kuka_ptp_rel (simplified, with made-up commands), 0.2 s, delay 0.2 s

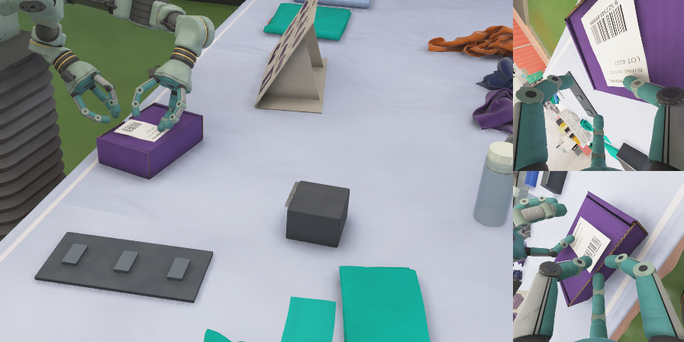R joints 110 -11 -126 127 -163 111 113, 452 20 898, 78 -9 -61, -62 1 -79, 22, tips 0 -19 146, 17 9 147, -16 10 146. L joints 76 23 -71 68 -94 86 108, 588 2 915, -9 -70 -71, -12 71 -69, 79, tips 0 47 146, 41 -24 147, -41 -24 146. Torso joints 307. Base. Camera 1358 -1267 1656, -32 80 -51, 92 39 3

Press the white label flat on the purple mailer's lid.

R: PTP_REL {A1 -0.09, A2 0.96, A3 0.35, A4 0.50, A5 -0.13, A6 -0.17, A7 0.47}
R: GRIP(27.5)
R: SET_thumb({thumb_x 0.0, thumb_y -5.2, thumb_z 0.1})
R: SET_index({index_x 3.3, index_y 2.6, index_z 0.1})
R: SET_middle({middle_x -4.0, middle_y 1.8, middle_z 0.0})
L: GRIP(87.9)
